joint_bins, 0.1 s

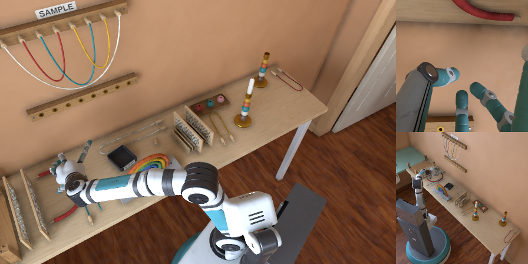R joints -32 15 102 -80 44 66, 710 200 145, 86 -27 -43, 51 47 72, 23, tips 0 -19 147, 113 -37 129, 11 16 147, -12 16 147, -113 -37 129. Torso joints 361. Base. Camera -60 442 1178, 35 -52 -78, -80 -60 4

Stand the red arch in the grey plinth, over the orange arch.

127 130 125 135 133 136 37 128 128 128 128 128 128 128 128 128 128 128 128 128 128 128 128 128 128 128
